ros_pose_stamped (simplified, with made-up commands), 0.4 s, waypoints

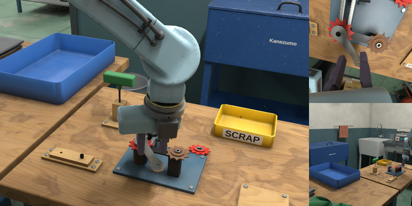R 494 -287 890, 15 8 -99, 50 -87 0, 30. Camera -14 -439 1272, 83 27 -48, 33 -94 4
pose: {position: {x: 0.4936, y: -0.2871, z: 0.8902}, orientation: {x: -0.962, y: -0.257, z: -0.083, w: 0.021}}
gripper: {position: 0.0298}

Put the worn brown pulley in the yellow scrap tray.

pose: {position: {x: 0.5037, y: -0.3193, z: 0.8978}, orientation: {x: -0.978, y: 0.045, z: -0.205, w: -0.013}}
gripper: {position: 0.0531}
